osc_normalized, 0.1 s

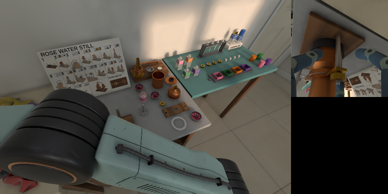R 370 389 115, 17 -47 -87, 96 -12 25, 67, tips 0 -41 146, 36 20 146, -37 22 147. Base. Camera 43 170 627, 53 -33 -78, -52 -85 0

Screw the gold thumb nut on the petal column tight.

[-0.016, 0.005, 0.000, 0.000, 0.000, 0.000, 0.06, 0.000, 0.000, 0.000, 0.000, 0.000, 0.000, 0.000, 0.000, 0.000, 0.000, 0.000, 0.000]
